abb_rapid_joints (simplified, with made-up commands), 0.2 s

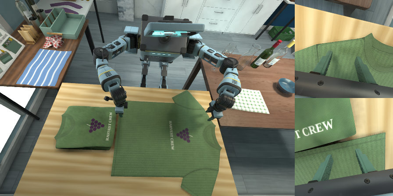R joints 141 34 -106 71 -76 86 -57, 647 -268 48, 1 1 -100, -100 -1 -1, 55. L joints 140 43 -104 69 -79 89 -65, 641 348 47, 0 -1 -100, 100 -1 0, 55. Torso joints 245. Base. Camera 1042 -156 890, -52 6 -85, -2 100 9
T_ROB_R: MoveAbsJ [141.5,34.5,-106.4,70.5,-75.8,86.1,-56.5], v10, fine, tool0;
T_ROB_R: g_MoveTo 55.0;
T_ROB_L: MoveAbsJ [140.0,42.8,-103.7,69.5,-78.6,88.7,-64.9], v10, fine, tool0;
T_ROB_L: g_MoveTo 55.0;
Set_torso [244.8];
Set_base [0.0,0.0,0.0];

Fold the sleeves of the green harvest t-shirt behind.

T_ROB_R: MoveAbsJ [140.3,34.5,-106.8,70.6,-76.3,84.8,-56.5], v60, fine, tool0;
T_ROB_L: MoveAbsJ [138.7,42.8,-103.7,69.6,-79.1,87.3,-64.8], v60, fine, tool0;
